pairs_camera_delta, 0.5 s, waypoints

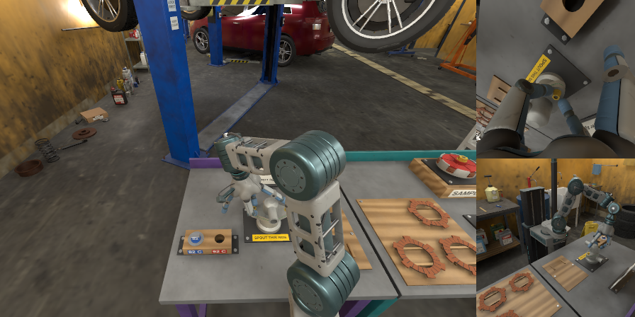R 57 172 749, 30 77 57, 7 -61 79, 20, tips 0 -19 156, 112 0 148, 0 20 156, -112 0 148. Base. Camera 1558, 0 -79 -61

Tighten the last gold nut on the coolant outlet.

position x=-1 y=+0 z=-1 rotation rx=-0.2 ry=-20.2 rz=-12.9 grip=+3 thumb thumb_x=+0 thumb_y=-2 thumb_z=+1 index index_x=+11 index_y=+0 index_z=-8 middle middle_x=+0 middle_y=+1 middle_z=+1 ring ring_x=-10 ring_y=+0 ring_z=-8 | base forward=+0 left=+0 turn_left=+0.0
